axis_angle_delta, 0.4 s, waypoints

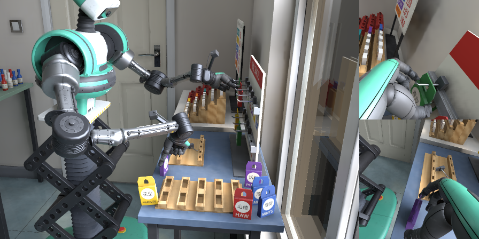R 355 -150 58, -40 7 -91, 16 99 0, 47, tips 15 4 125, 15 89 125, 7 44 74, -10 40 66, -21 39 60. L 623 205 239, 88 2 -47, 3 -100 0, 31, tips 15 -14 124, 15 -75 125, 6 -45 62, -10 -43 56, -22 -42 50. Base. Camera 528 -1213 583, -11 94 -33, 99 11 0

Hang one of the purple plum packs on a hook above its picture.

right position: 0.0 0.0 0.0; rotation: 0.06 1.00 0.03 0.5; gripper: 4.6; thumb: 0.0 0.2 0.0; index: 0.0 -0.3 0.0; middle: 0.0 0.0 0.0; ring: 0.0 0.0 -0.1; little: 0.0 -0.1 -0.1
left position: 0.0 0.1 0.0; rotation: 0.13 -0.09 -0.99 0.2; gripper: 1.6; thumb: 0.1 -1.2 -0.2; index: 0.1 1.1 -0.2; middle: 0.0 0.0 0.0; ring: 0.0 0.0 0.0; little: 0.0 0.0 0.0
base: 0.0 0.0 0.0
